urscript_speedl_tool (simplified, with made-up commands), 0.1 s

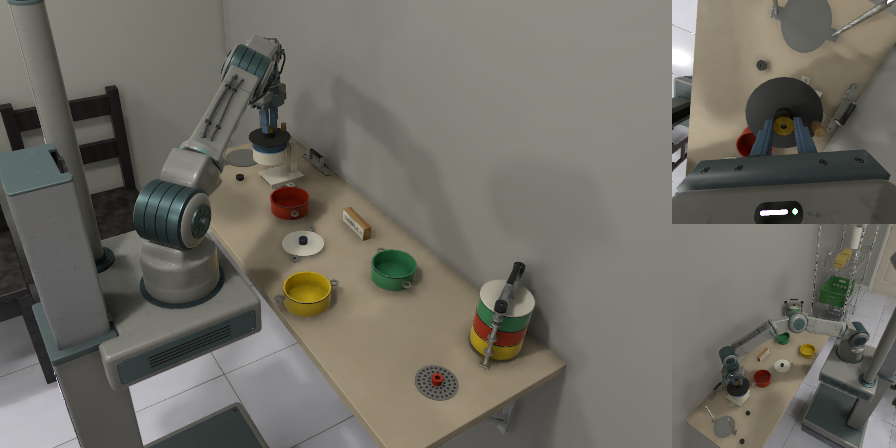R -163 772 1579, 1 100 -1, 52 0 86, 28. Base. Camera 957, 2 58 82, 100 -4 0

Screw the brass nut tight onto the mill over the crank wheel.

speedl(in_tool([-0.001, -0.004, 0.000, 0.02, -0.01, 1.91]), a=5)
rq_move(214)
set_base([0.000, 0.000, 0.00])
